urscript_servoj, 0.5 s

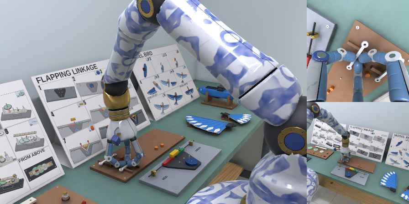R joints -20 48 -20 95 17 49 -25, 523 38 17, -14 -5 -99, 94 31 -15, 6, tips 0 -13 132, 8 6 131, -9 6 131. Torso joints 522. Base. Camera -156 478 485, 74 -59 -32, -62 -79 1
servoj([-0.3491, 0.8292, -0.3477, 1.6528, 0.2921, 0.8595, -0.4365])
rq_move(243)
set_thumb([0.000, -0.013, 0.132])
set_index([0.008, 0.006, 0.131])
set_middle([-0.009, 0.006, 0.131])
set_torso([0.522])
set_base([0.000, 0.000, 0.0000])

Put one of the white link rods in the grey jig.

servoj([-0.3327, 0.7149, -0.3279, 1.7398, 0.1729, 0.8412, -0.7377])
rq_move(252)
set_thumb([0.000, -0.010, 0.131])
set_index([0.007, 0.004, 0.131])
set_middle([-0.008, 0.004, 0.130])
